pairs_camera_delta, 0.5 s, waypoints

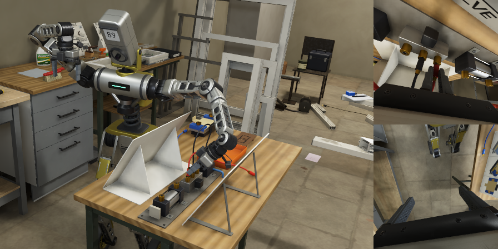R -547 -221 1791, -7 93 37, 94 19 -28, 110. L 16 189 1610, -68 60 42, -26 34 -90, 13. Base. Camera 865, 7 -93 -37

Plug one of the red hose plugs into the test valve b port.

R: position x=+0 y=+1 z=-1 rotation rx=+0.1 ry=+0.0 rz=+0.0 | L: position x=-6 y=+19 z=+10 rotation rx=-0.5 ry=+0.8 rz=-1.9 grip=-13 | base forward=+0 left=+0 turn_left=+0.0
